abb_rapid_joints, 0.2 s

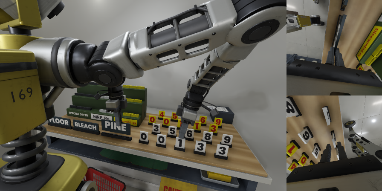R joints 37 117 -72 121 107 -50 99, 223 -455 92, 3 17 -98, -98 17 0, 22. L joints 101 -20 -112 88 -78 60 4, 274 -176 94, -1 -9 -100, 99 -17 0, 5. Torso joints 481. Base. Camera -298 -344 399, 96 10 -28, 11 -99 2
T_ROB_R: MoveAbsJ [36.6,116.5,-71.6,120.5,106.8,-50.4,98.5], vmax, fine, tool0;
T_ROB_R: g_MoveTo 21.5;
T_ROB_L: MoveAbsJ [100.8,-20.0,-111.8,88.3,-78.4,60.2,4.0], vmax, fine, tool0;
T_ROB_L: g_MoveTo 4.8;
Set_torso [481.1];
Set_base [0.0,0.0,0.0];

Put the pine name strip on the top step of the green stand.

T_ROB_R: MoveAbsJ [36.6,116.6,-71.6,120.5,106.8,-50.4,98.6], vmax, fine, tool0;
T_ROB_L: MoveAbsJ [103.5,-15.4,-106.2,89.6,-76.1,65.8,0.8], vmax, fine, tool0;
T_ROB_L: g_MoveTo 0.3;
